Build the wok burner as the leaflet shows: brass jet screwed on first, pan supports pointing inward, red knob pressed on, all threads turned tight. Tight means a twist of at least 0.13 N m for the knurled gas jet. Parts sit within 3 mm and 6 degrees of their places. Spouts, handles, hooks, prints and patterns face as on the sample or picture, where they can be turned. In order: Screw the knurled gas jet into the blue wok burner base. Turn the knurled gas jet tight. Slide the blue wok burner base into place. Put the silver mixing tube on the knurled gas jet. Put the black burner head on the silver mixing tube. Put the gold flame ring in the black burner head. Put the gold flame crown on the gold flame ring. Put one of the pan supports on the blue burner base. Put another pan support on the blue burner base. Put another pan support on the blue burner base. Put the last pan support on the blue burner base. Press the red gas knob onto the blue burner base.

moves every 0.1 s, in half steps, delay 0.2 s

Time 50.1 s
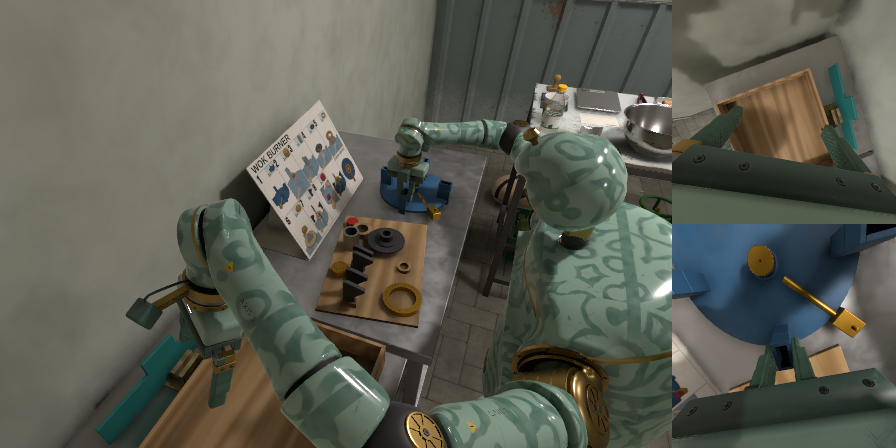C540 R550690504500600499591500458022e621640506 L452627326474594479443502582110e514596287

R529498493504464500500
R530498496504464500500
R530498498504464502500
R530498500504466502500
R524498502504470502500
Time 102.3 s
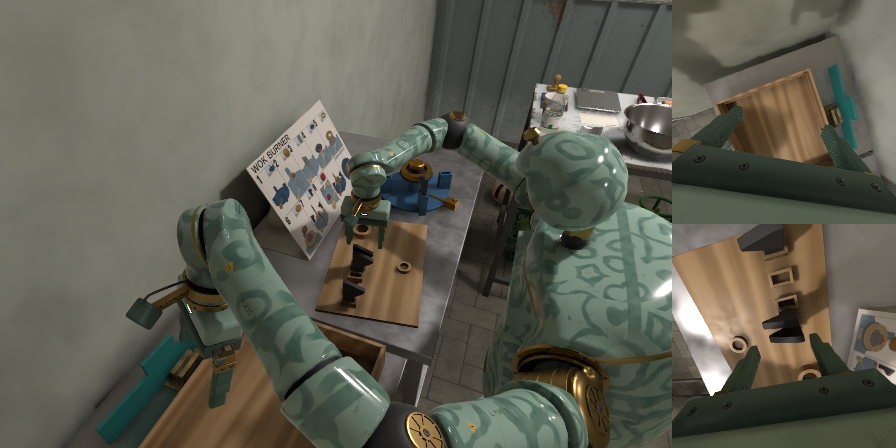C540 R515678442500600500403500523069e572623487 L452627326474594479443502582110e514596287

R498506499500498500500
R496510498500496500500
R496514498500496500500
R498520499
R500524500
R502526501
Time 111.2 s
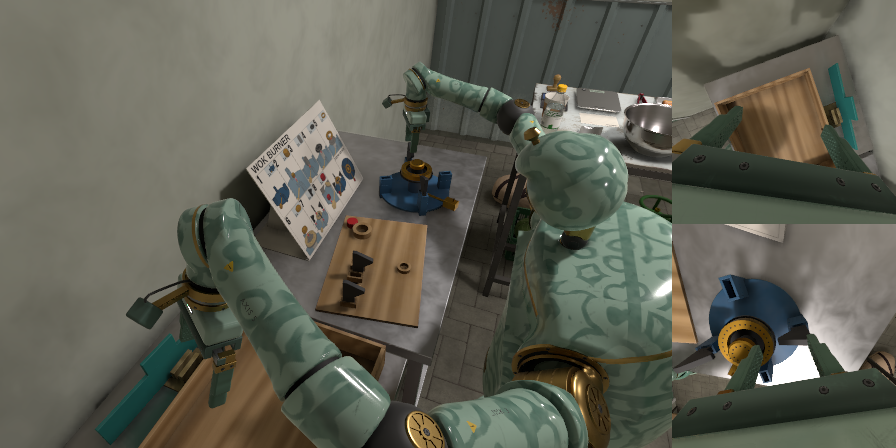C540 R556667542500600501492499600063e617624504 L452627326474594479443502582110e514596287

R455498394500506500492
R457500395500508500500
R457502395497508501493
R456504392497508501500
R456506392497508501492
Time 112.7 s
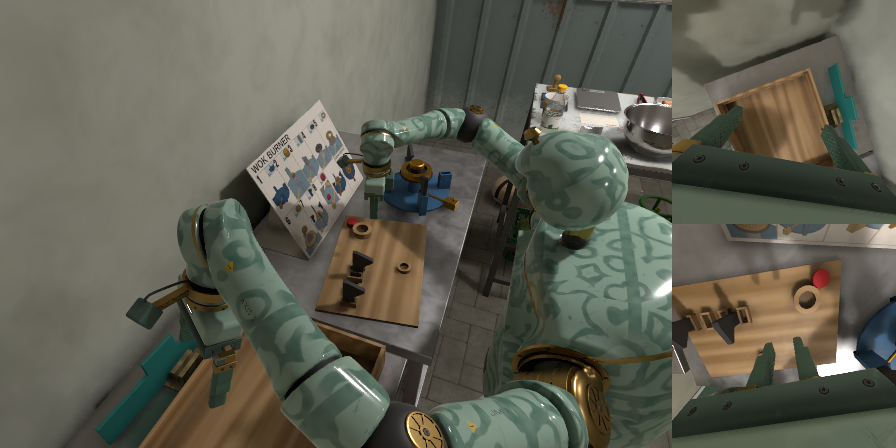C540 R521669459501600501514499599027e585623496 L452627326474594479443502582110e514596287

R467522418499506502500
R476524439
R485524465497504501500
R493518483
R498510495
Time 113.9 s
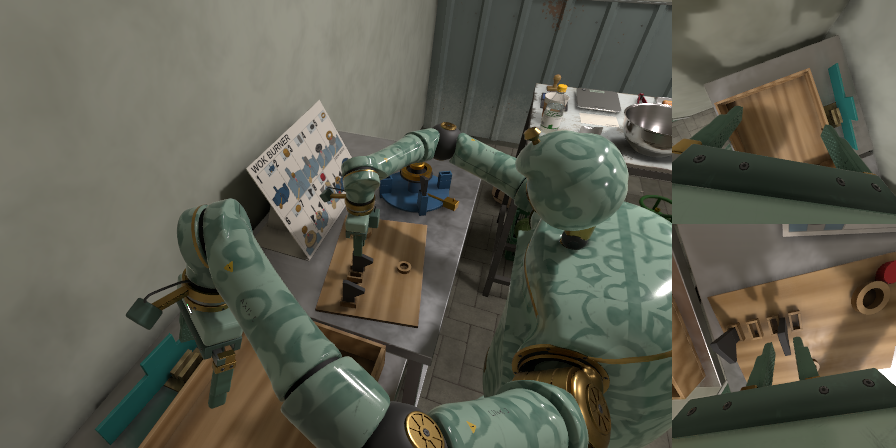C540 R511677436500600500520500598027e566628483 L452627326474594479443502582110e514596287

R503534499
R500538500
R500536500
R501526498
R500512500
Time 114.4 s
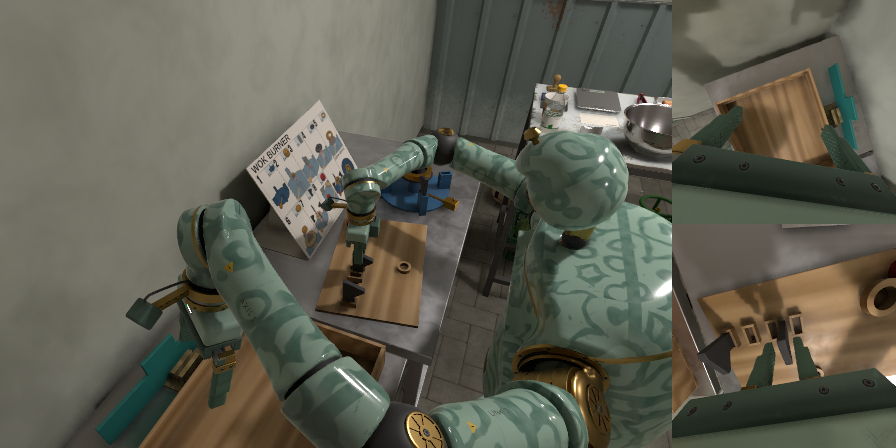C540 R512685436499600500521500598027e566633483 L452627326474594479443502582110e514596287

hold
hold
R503498499500500500473
R503500499
hold
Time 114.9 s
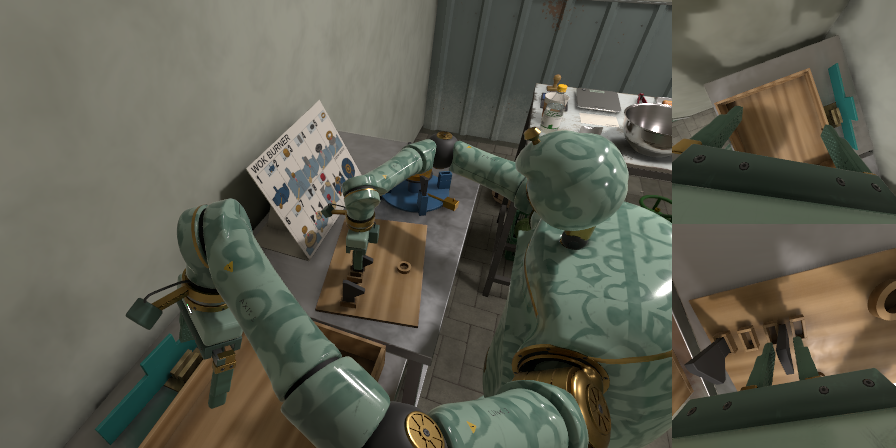C540 R511689436500600500521500598027e566635483 L452627326474594479443502582110e514596287

hold
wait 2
R500492500
R502484501
R503468504
R505456512
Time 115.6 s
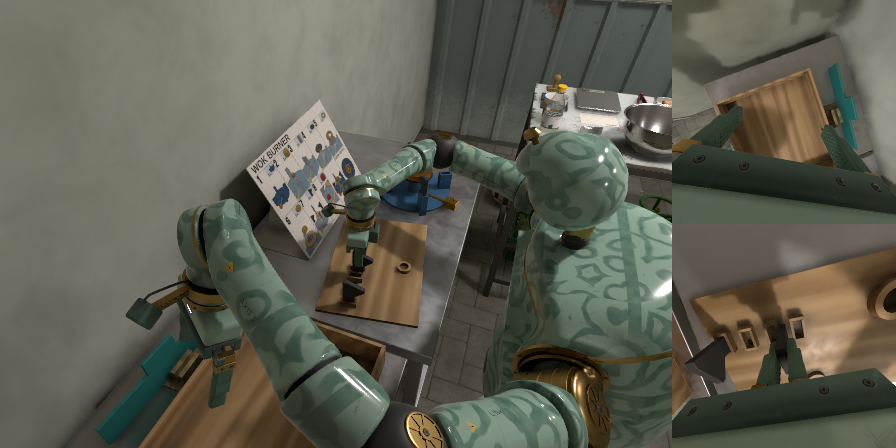C540 R512688436500600500521500598010e566635483 L452627326474594479443502582110e514596287

R512452536500496500500
R520458563500492500500
R526464587500490500500
R531468599501490498500
R531470603501490498500
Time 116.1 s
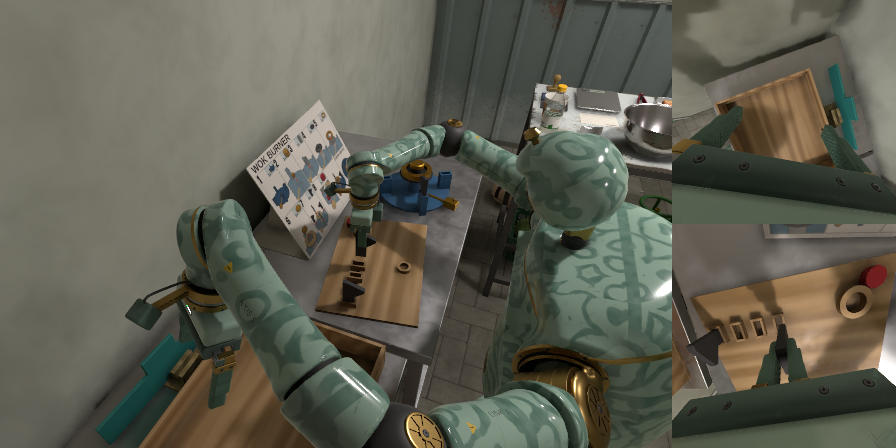C540 R514677446499600500517500599010e571629487 L452627326474594479443502582110e514596287

R531474603500490500500
R532476604500490500500
R531478606500490500500
R531480606502490501500
R531480606503490499500
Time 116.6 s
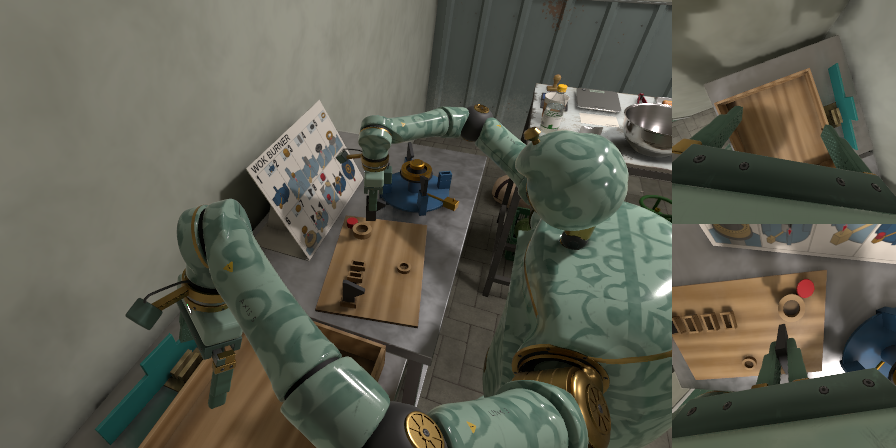C540 R523671474500600499508501600010e589624498 L452627326474594479443502582110e514596286

R531480606503490499500
R530482605500490500500
R531486606500490500500
R531490603503490499500
R526494594503492499500
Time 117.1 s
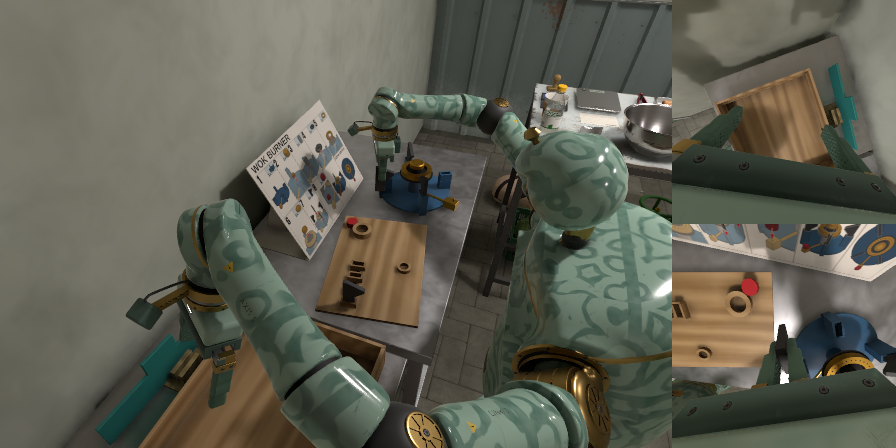C540 R531666502500600499498501600010e602622502 L452627326474594479443502582110e514596286

R523500579502494501500
R517508557502494501500
R511516538
R504518518
R500514504
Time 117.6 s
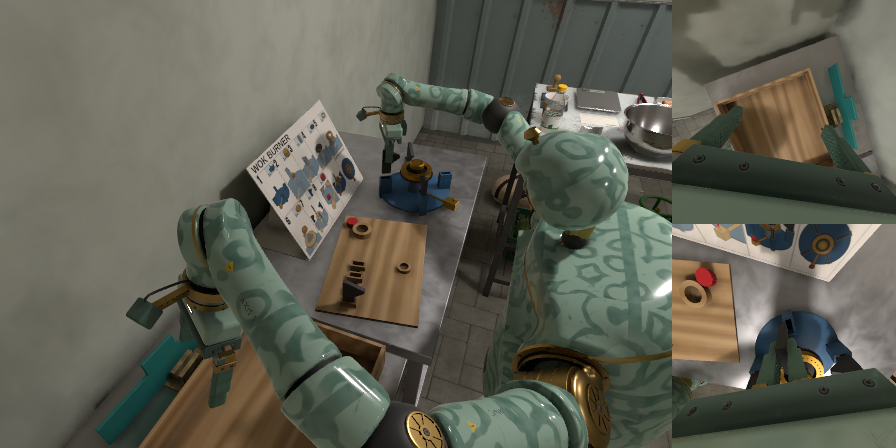C540 R537667523500600500491500600010e606621503 L452627326474594479443502582110e514596286

hold
R501502498
hold
hold
hold
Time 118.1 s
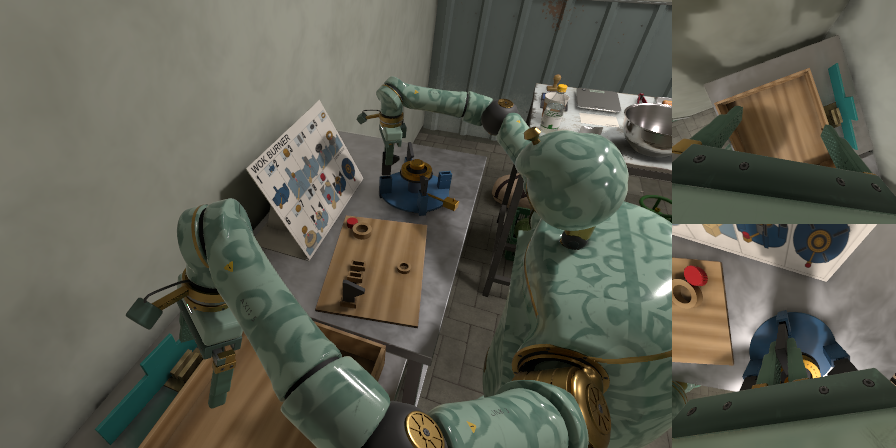C540 R537670525500600500491500600010e606623503 L452627326474594479443502582110e514596287

R502502501
R502508501
R502510501
R501510498500498500500
R501510498
R501512498
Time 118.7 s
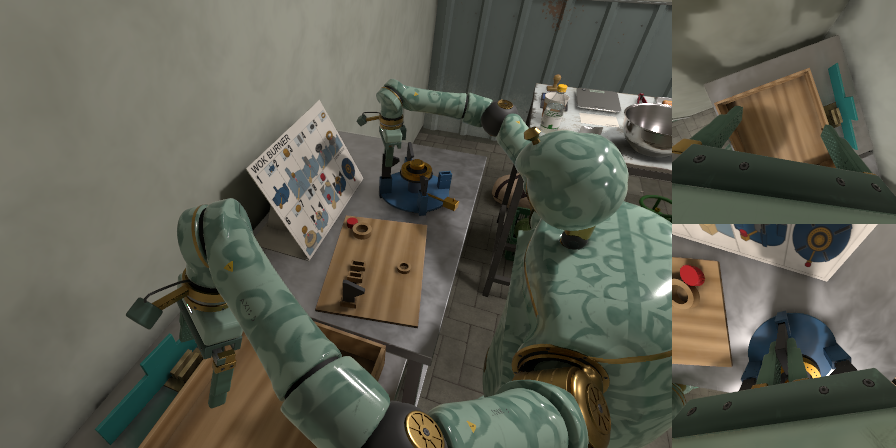C540 R537671525500600500491500600010e606624503 L452627326474594479443502582110e514596287

R502514501
R502514501
R501514498
R501516498
R500514500
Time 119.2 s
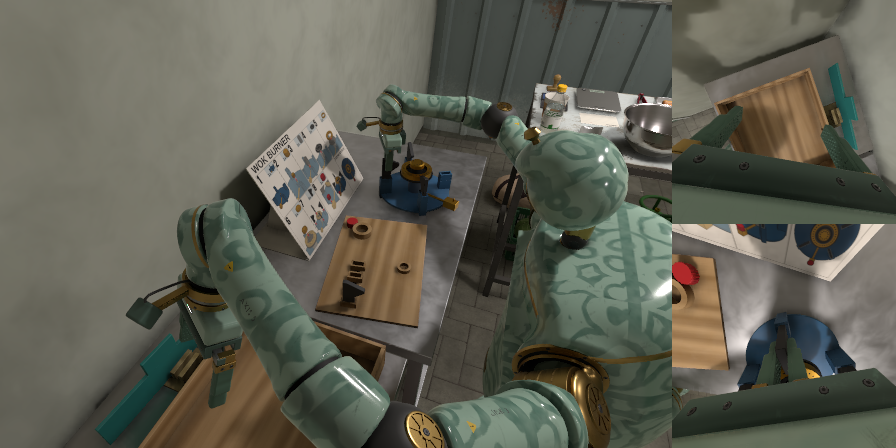C540 R537676525500600500490500600010e606625503 L452627326474594479443502582110e514596287

R500512500
R501506498
hold
hold
R502502501500500500514
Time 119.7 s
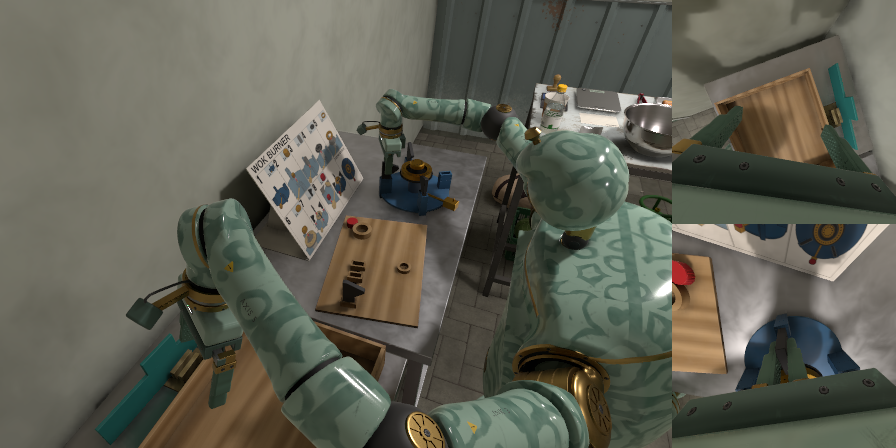C540 R537678525500600500490500600010e606627504 L452627325474594479443502582110e514596287

R502496501
R502486501
R501470498
R499450493
R496438482500502500500
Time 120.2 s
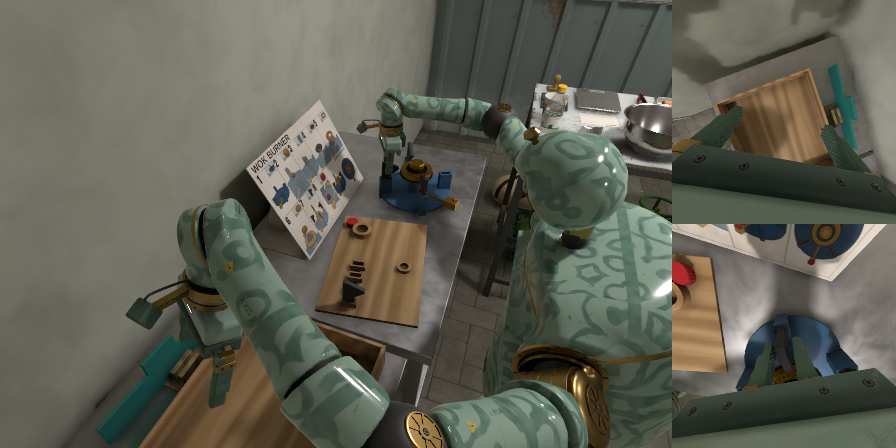C540 R537677525500600500490500600024e606626504 L452627326474594479443502582110e514596287

R486450449500506500500
R478472415500508500500
R472486396500508500500
R472494392498508499500
R472500392498508499500
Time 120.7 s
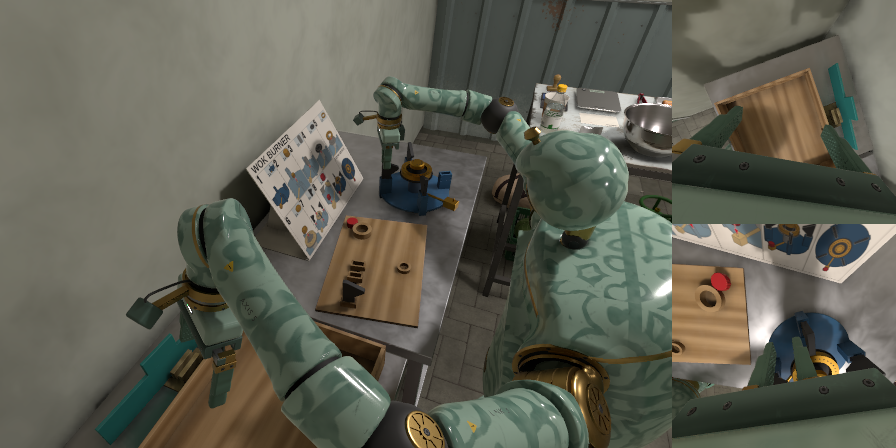C540 R534665512500600501495499600024e605621502 L452627326474594479443502582110e514596287

R471502391498508499500
R471502393498510499500
R471504393498510499500
R471506393499508502500
R470506392499508502503
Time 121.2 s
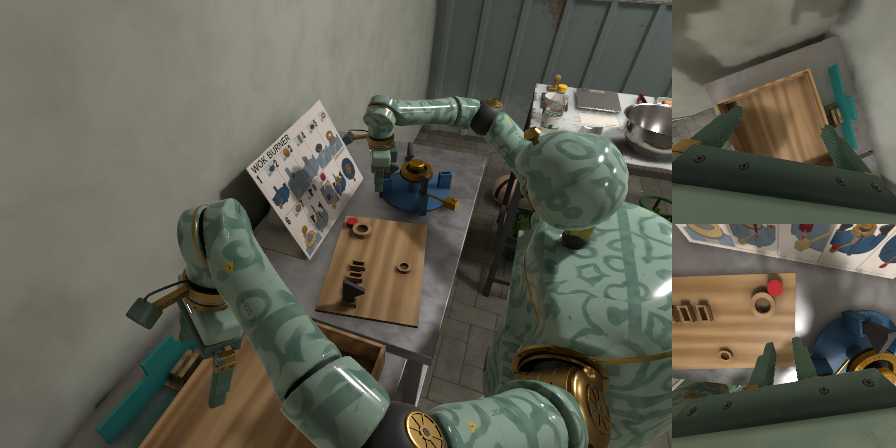C540 R526665483500600500503500600024e596621500 L452627326474594479443502582110e514596287

R471506393500508500500
R471508393498508499500
R471508393497508501500
R471508393499508502500
R471508393499508502500
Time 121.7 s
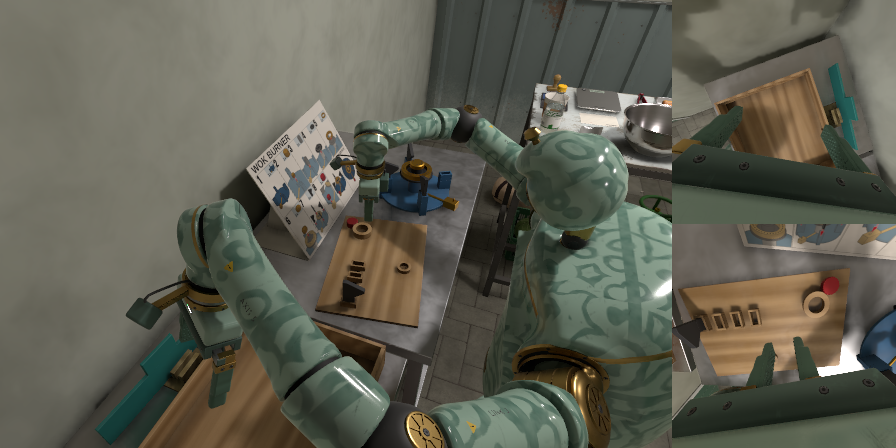C540 R518667457500600501510499600027e580622493 L452627326474594479443502582110e514596287

R471512393500508500500
R471514393500508500500
R472516396497508501500
R476520410497508501500
R481522426500508500500
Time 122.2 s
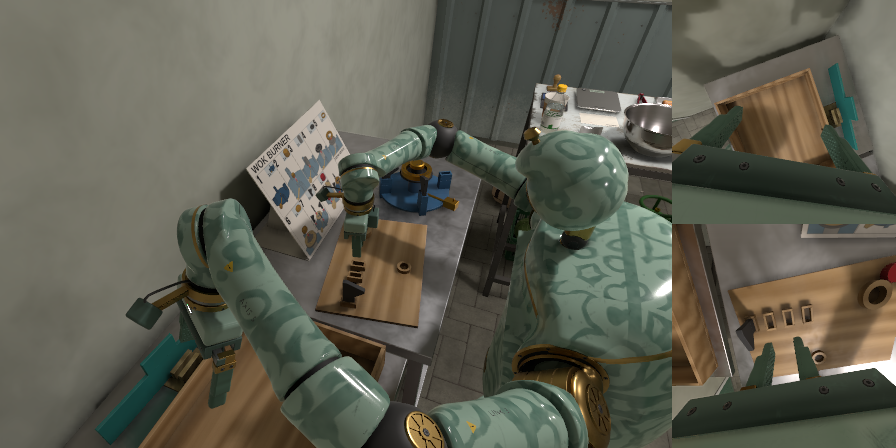C540 R510670429500600501517499598027e562623477 L452627326474594479443502582110e514596287

R486524451
R492522473499502502500
R499516490
hold
R502500501
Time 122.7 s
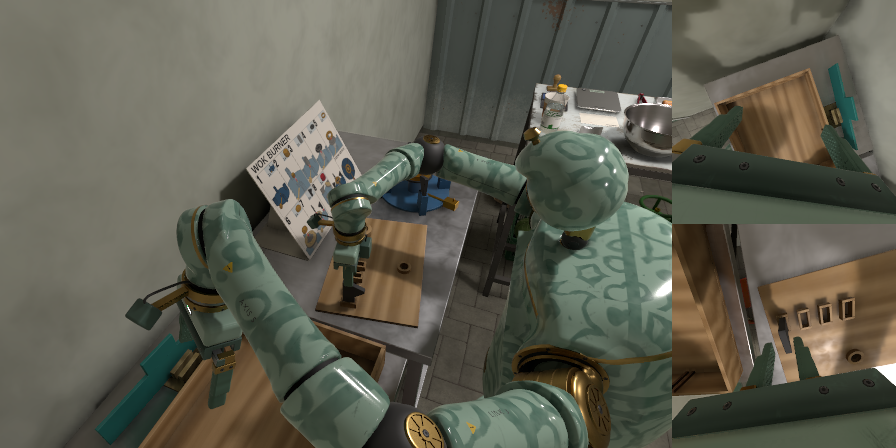C540 R505676411500600501523499597027e553627465 L452627325474594479443502582110e514596287

hold
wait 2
R500508500
R500518500500498500500e499520502
R500528500
R502534501
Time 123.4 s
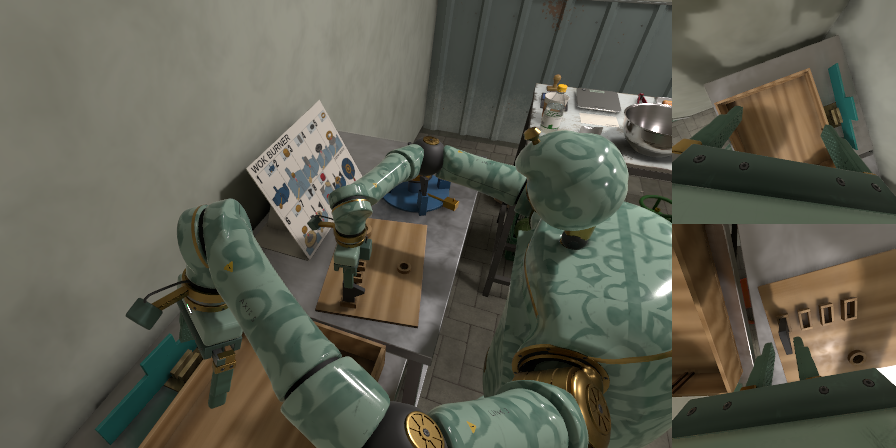C540 R505678411500600500523500597027e552629465 L452627326474594479443502582110e514596287

R502534501
R500534500
R500524500
R500512500
R502502501
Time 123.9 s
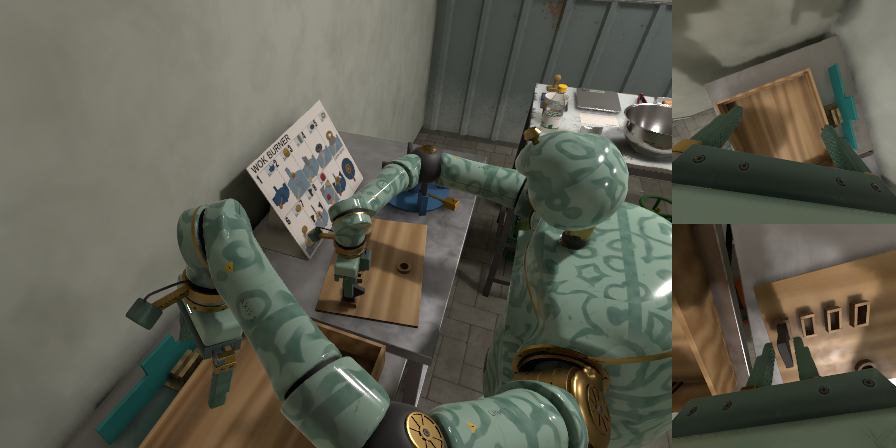C540 R505686411500600500522500598027e552635466 L452627326474594479443502582110e514596287

hold
hold
R501498498500500500473
R501500498
hold
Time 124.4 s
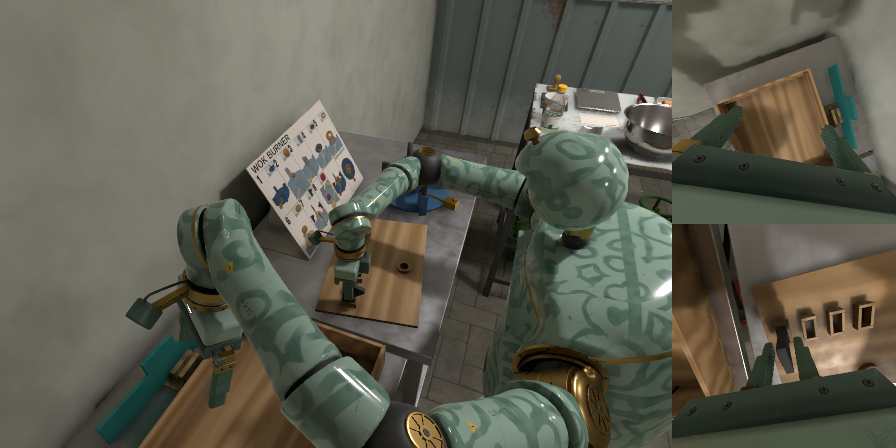C540 R505688411500600500522500598027e552636466 L452627326474594479443502582110e514596287

hold
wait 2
R502492501
R502484501
R505468503500504500500
R513458509500512500500
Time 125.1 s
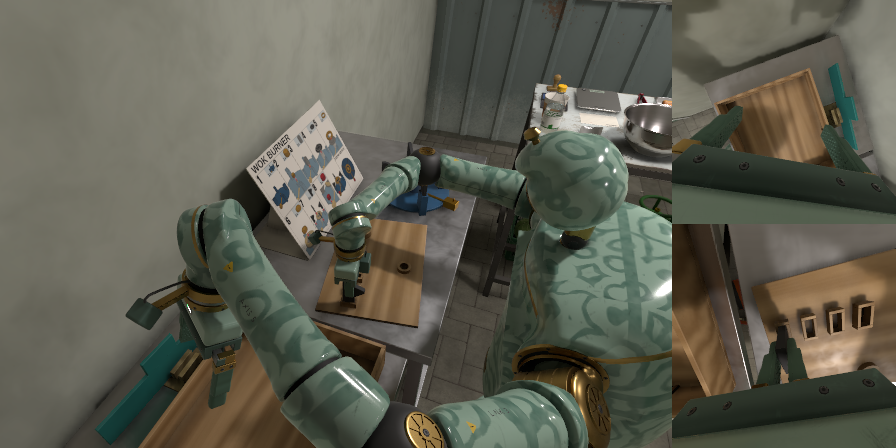C540 R505688411500600500522500598010e552636466 L452627326474594479443502582110e514596287

R533458527500526500500
R552466547500542500500
R569472565500554500500
R580476575500560500500
R583478577499562497500
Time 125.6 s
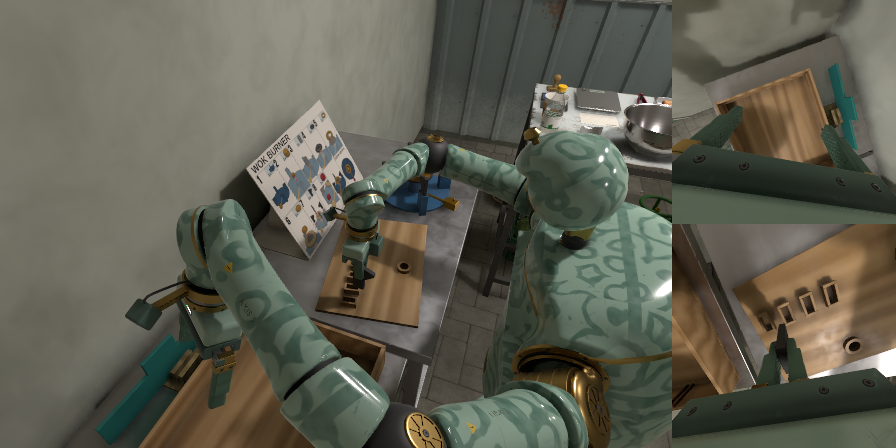C540 R513678419499600500544500590010e557631473 L452627326474594479443502582110e514596287

R582480579499564497500
R581482581501564498500
R580484582501564498500
R579484586499564497500
R575486588499564497500
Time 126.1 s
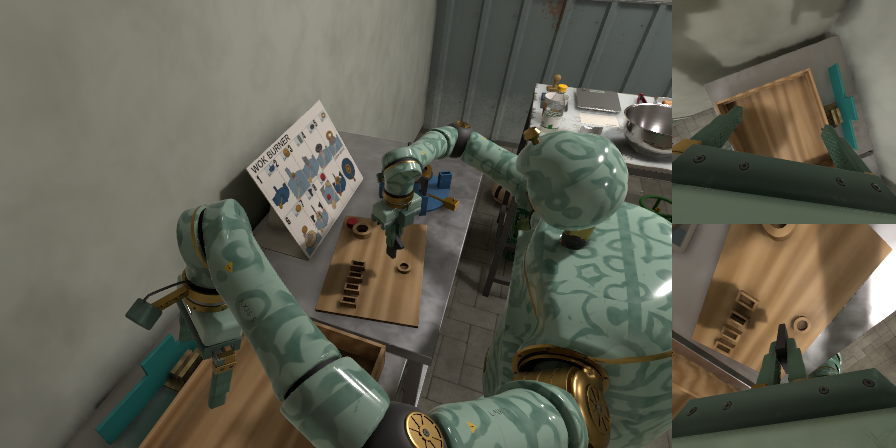C540 R532673437499600500583501556010e577633492 L452627326474594479443502582110e514596286

R572486589501564498500
R569486590501564498500
R568486594501564498500
R564488596501564498500
R560488599500564500500
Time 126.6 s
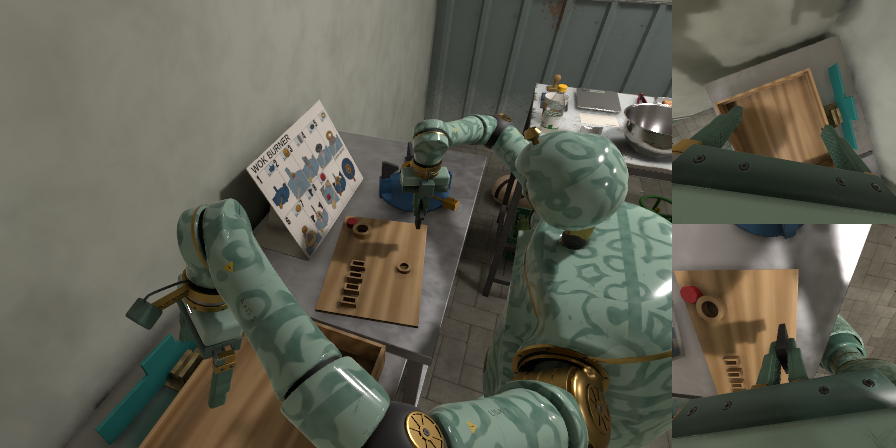C540 R553669463499600500600501494010e606634504 L452627326474594479443502582110e514596287

R557488599500564500500
R554488602501564498500
R550490605501564498500
R547492605500564500500
R546492607500564500500
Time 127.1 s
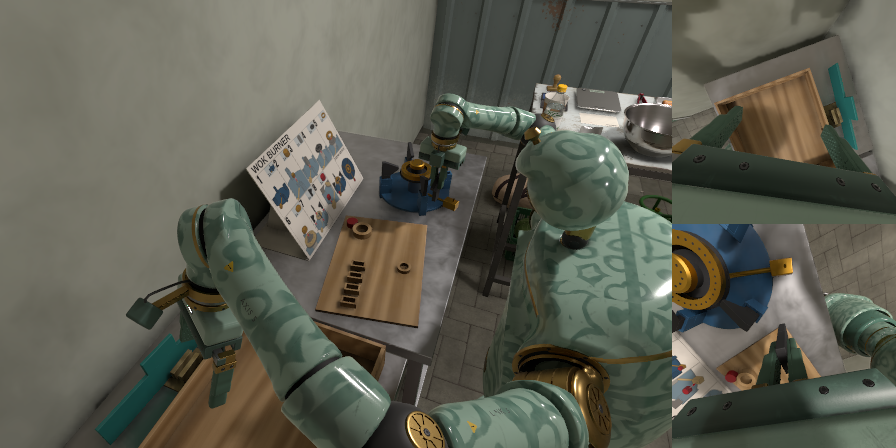C540 R569666490500600500580500440010e634634504 L452627326474594479443502582110e514596286

R545494606501564498500
R541496604501562498500
R535500594501556498500
R531506581503548499500
R524512561503536499500
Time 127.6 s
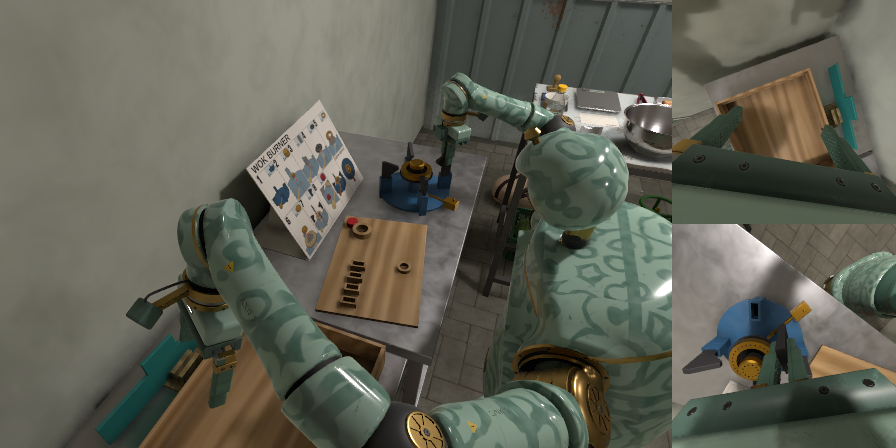C540 R580665517500600499534499406010e646634501 L452627326474594479443502582110e514596286

R517516541502526501500
R507516520500514500500
R501512507
R499508502
hold
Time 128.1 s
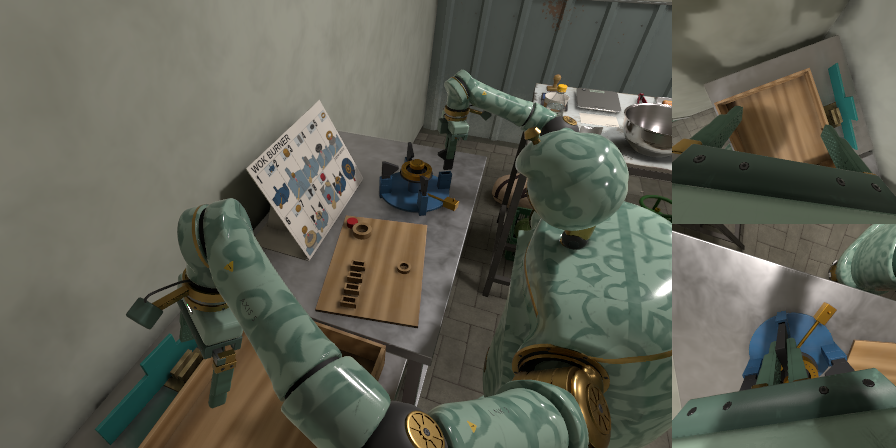C540 R585669529500600500510500400010e647635501 L452627326474594479443502582110e514596286

hold
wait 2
R500502500
R498506499
R498508499
R500508500
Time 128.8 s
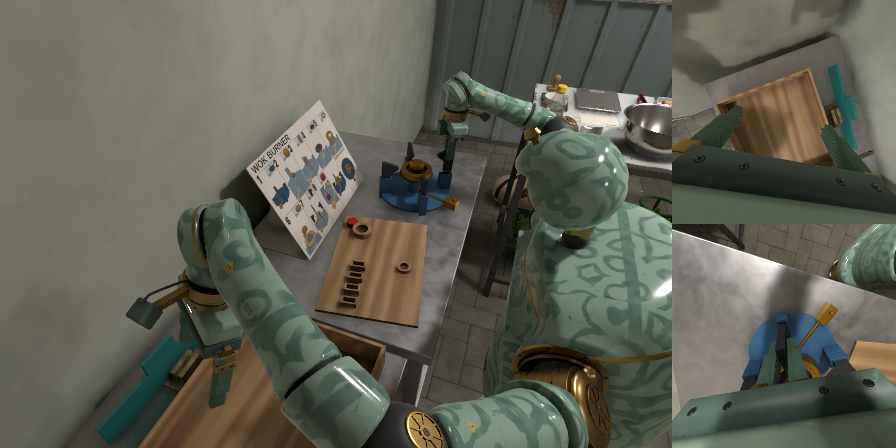C540 R584670529500600500510500400010e647635501 L452627326474594479443502582110e514596287

R500510500
R501512498
R501514498
R501516498
R502516501
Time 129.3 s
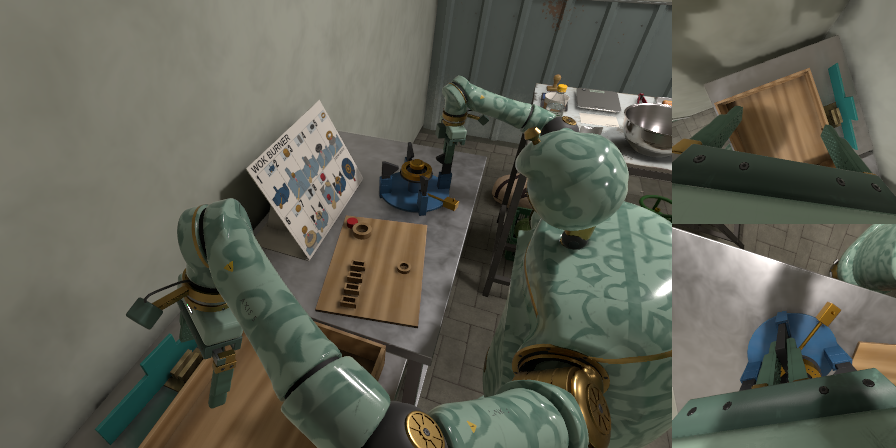C540 R584672529500600500510500400010e648635501 L452627326474594479443502582110e514596287

R502516501
R501514498
R501512498
hold
hold
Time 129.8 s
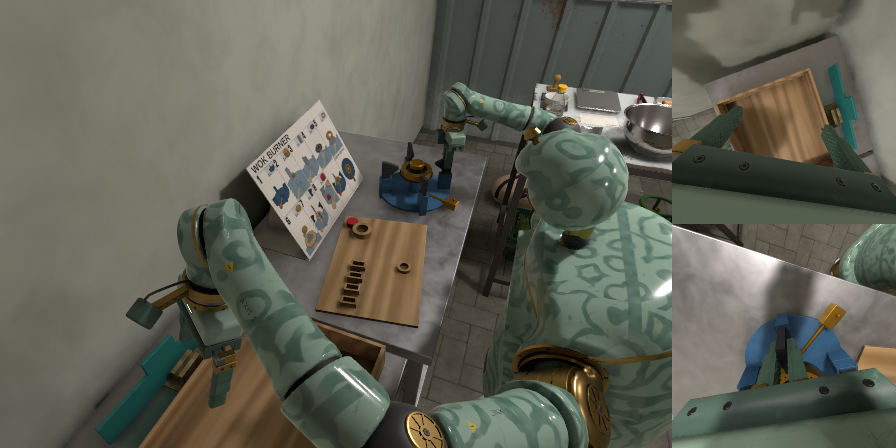C540 R584677529500600500510500400010e649635500 L452627326474594479443502582110e514596287

hold
R500502500500500500514
R500498500
R500486500
R501468498
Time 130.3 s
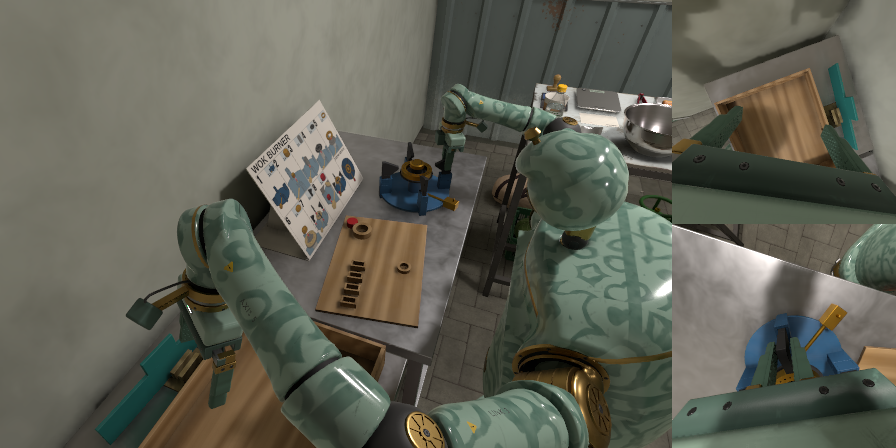C540 R584678529500600500510500400019e649635500 L452627326474594479443502582110e514596287

R501448498500496500500
R496434495500490500500
R469432481500472500500
R439442465500454500506
R417470452500444500500
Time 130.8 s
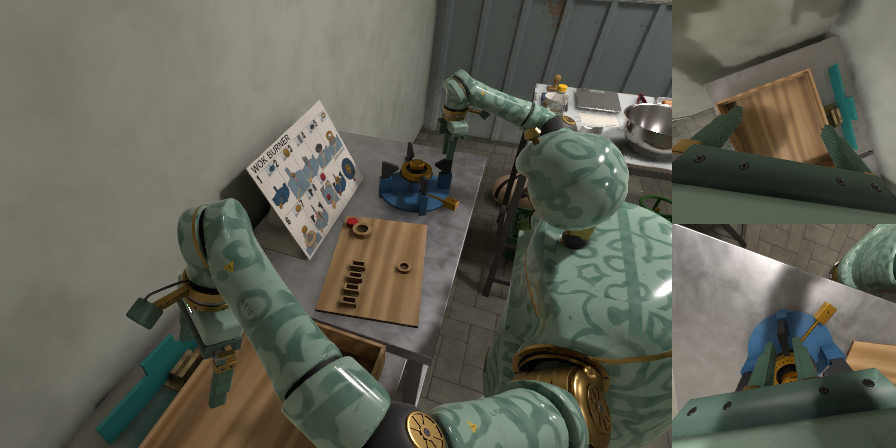C540 R583666528500600500516500401024e646635501 L452627326474594479443502582110e514596287

R404498446500444500507e425494516
R403518443500444500500
R405528444502444501506
R407536445500444500500
R407540445500446500505
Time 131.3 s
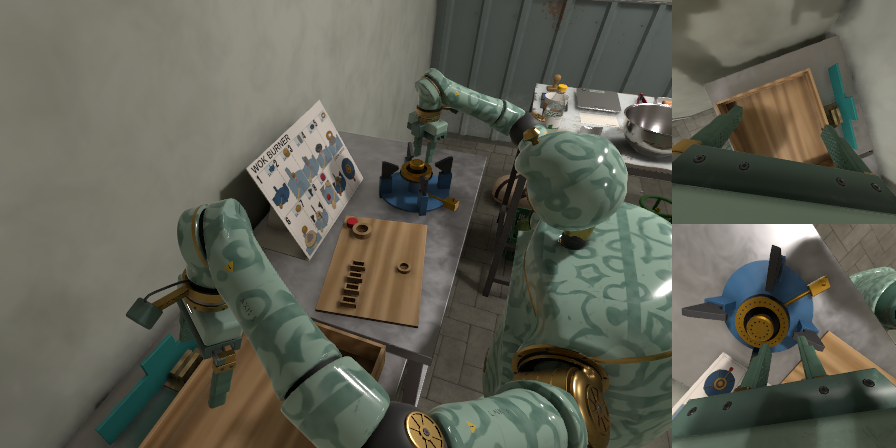C540 R559663515500600500562500421043e628634505 L452627326474594479443502582110e514596287

R408542448499446502500
R408544448499444502500
R408544448501444503500
R409546446501444503500
R411550447499444502500
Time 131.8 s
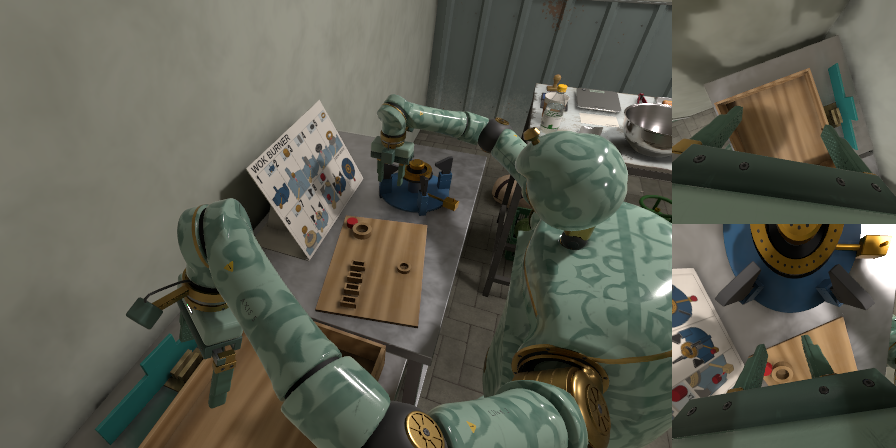C540 R534674501501600500593499462048e606637504 L452627326474594479443502582110e514596287

R413552451500446500500
R424550459501452503500
R441548466501460503500
R464542478499472502500
R482532490499482502500
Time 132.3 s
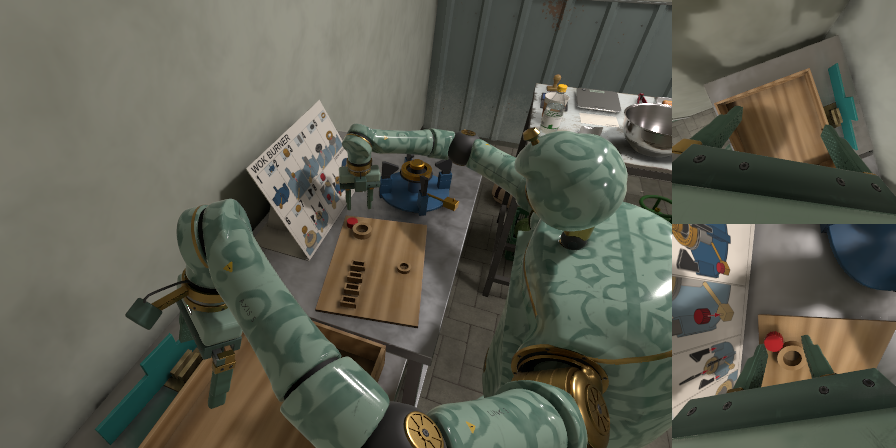C540 R514686489501600500600499506048e584641497 L452627326474594479443502582110e514596287

R494518499
R500508500
R500502500502500501500
hold
hold
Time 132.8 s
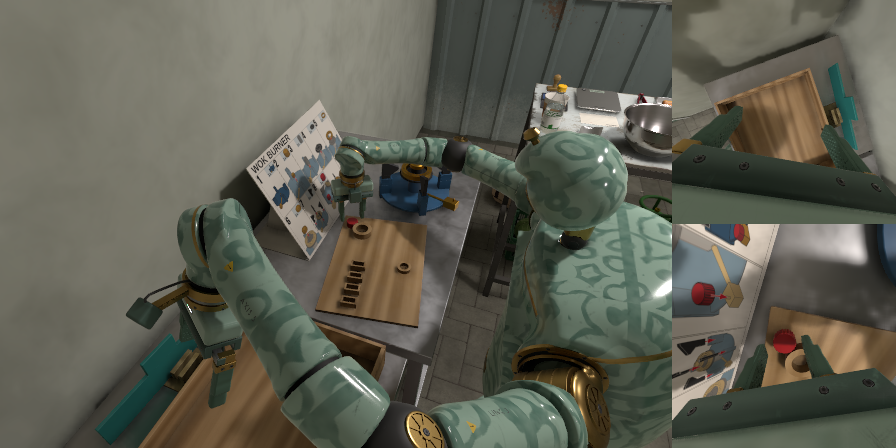C540 R508693486500600500598500522048e580645494 L452627326474594479443502582110e514596287

hold
R503506499
R502516496
R502526496
R501528498
R501520498
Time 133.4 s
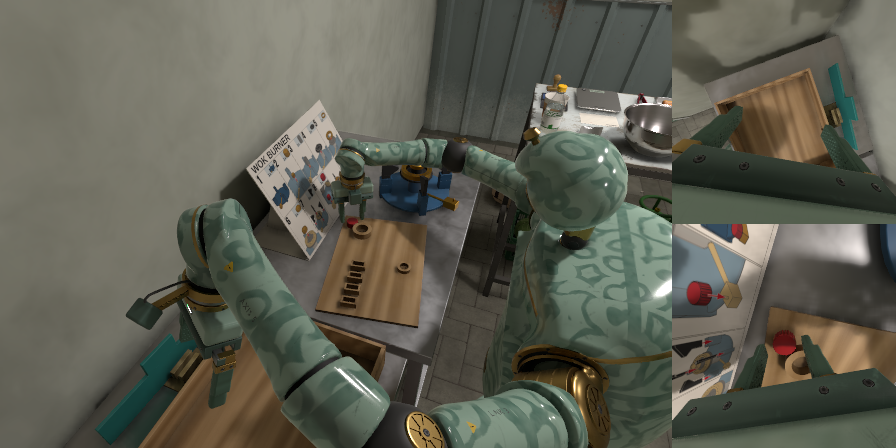C540 R508695486500600500598500522048e580646494 L452627326474594479443502582110e514596287

R501510498
hold
R502500501
R502500501500500500460
R500500500500500500460
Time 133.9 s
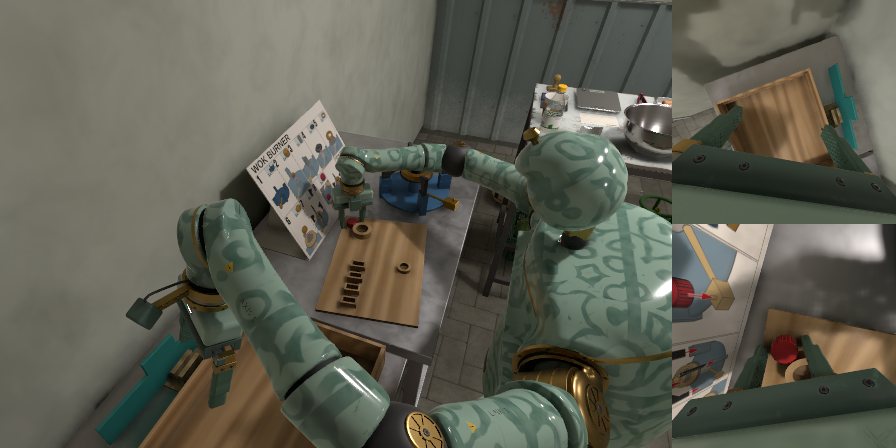C540 R508700486500600500598500522048e580648493 L452627326474594479443502582110e514596287

R501500498500500500461
hold
hold
hold
R502492501500502500500
R502482501500504500500
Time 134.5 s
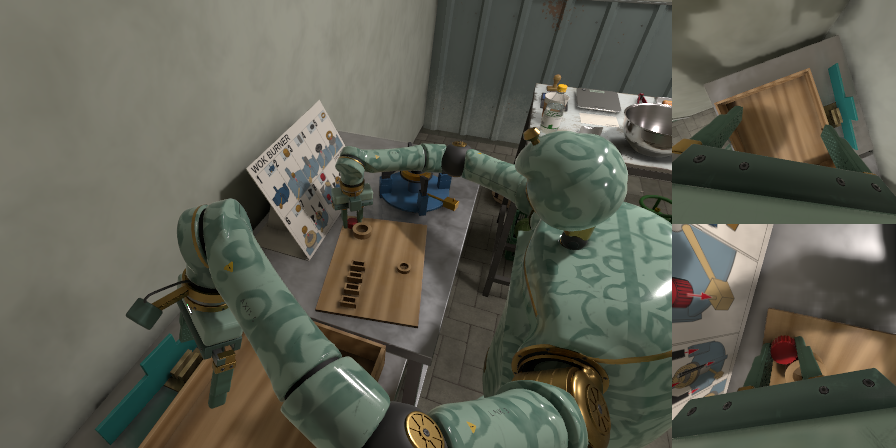C540 R508700486500600500598500522032e580648493 L452627326474594479443502582110e514596287

R506468501500510500500
R515454501500516500500
R528440506500524500500
R544432510498530499500
R560434515498534499500
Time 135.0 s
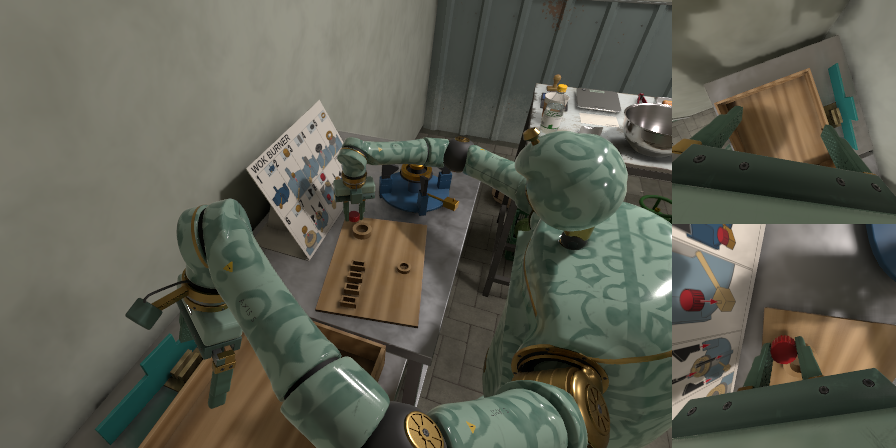C540 R510692486500600501599500512032e581645495 L452627326474594479443502582110e514596287

R571438516498534499500
R579444518498534499500
R583450520500536500500
R585456519501536498500
R587458520499536497500
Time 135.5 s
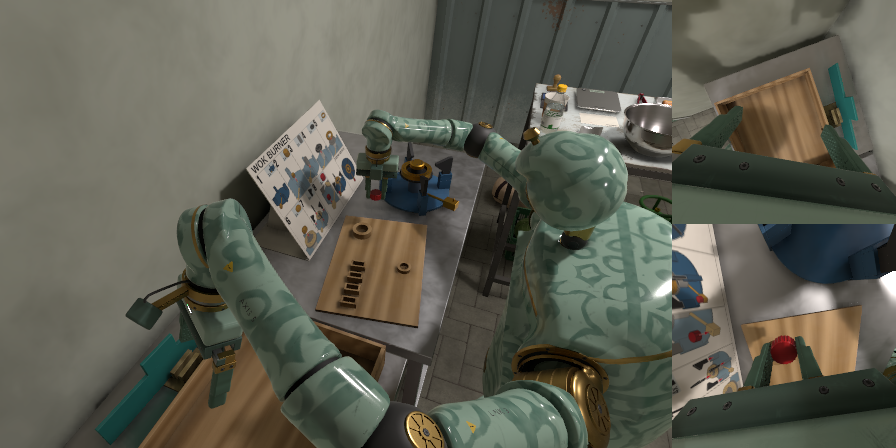C540 R528676491499600500598501481032e595638501 L452627326474594479443502582110e514596287

R587462520498536499500
R589464521498536499500
R591468522499536497500
R592472523499536497500
R592480523500534500500
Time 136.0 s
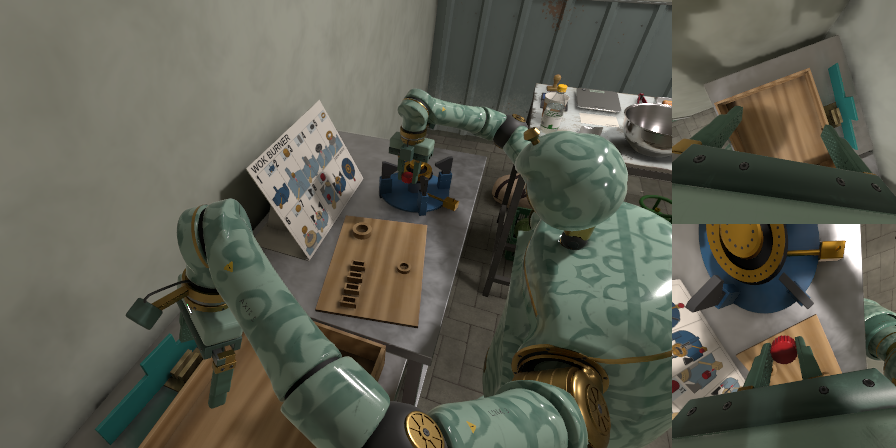C540 R548666495499600500588501453032e616635505 L452627326474594479443502582110e514596287

R593490521500534500500
R593504521499536497500
R591520522499536497500
R578544520498536499500
R562564516500534500500
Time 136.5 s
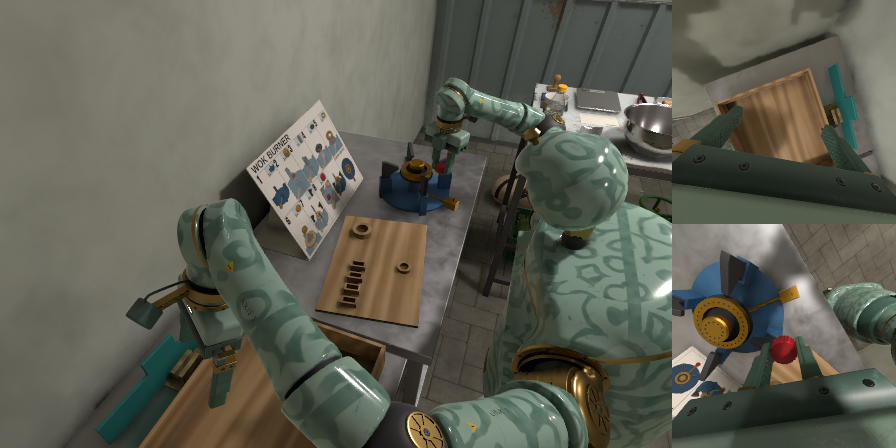C540 R575663502500600500566500424032e640634503 L452627326474594479443502582110e514596287

R540572510500532500500
R524572506500530500500
R512560502500524500500
R504546500500518500500
R500528500
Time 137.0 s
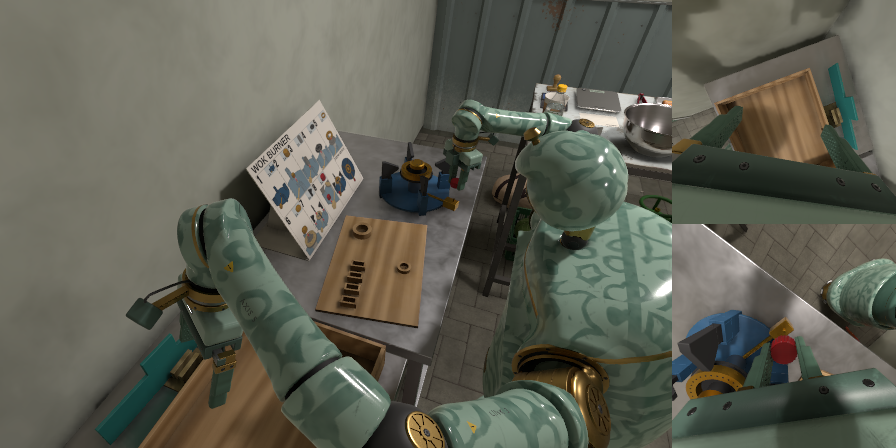C540 R587681505500600500540500408032e658635496 L452627326474594479443502582110e514596287

R500516500
R503508499
hold
R500500500
hold
